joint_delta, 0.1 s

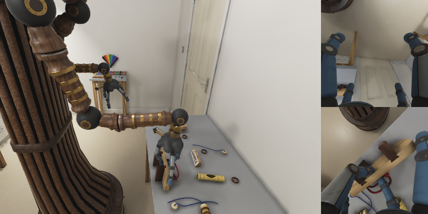R joints -35 11 41 91 -9 -109 -9, 552 -244 87, -18 -1 -98, 98 2 -18, 13, tips 0 -14 177, 133 0 168, -1 19 178, -132 0 168. L joints -8 -51 21 140 2 -76 -32, 239 425 163, 23 26 -94, -87 48 -8, 195, tips 0 110 179, 110 0 179, 0 -110 179, -110 0 179. Torso joints 578. Base. Camera 401 -904 757, 14 88 -45, 99 -13 6

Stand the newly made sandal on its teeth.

R500501500500499499500487t500525482i492500505m500460469r508500505 Lm500500500 B500500500
